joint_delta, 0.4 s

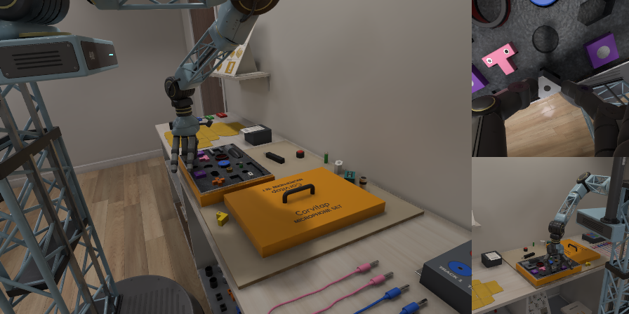R joints 14 89 48 132 61 -60 56, 358 240 849, 0 -1 -100, -35 -94 1, 29, tips 0 -28 176, 30 119 162, 0 24 178, -30 114 166. Torso joints 756. Base. Camera 353 -745 1242, 17 91 -39, 97 -22 -9

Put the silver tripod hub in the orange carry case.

R497513487488485505502502t500499500i500501500m500501500r500501499 B500500500
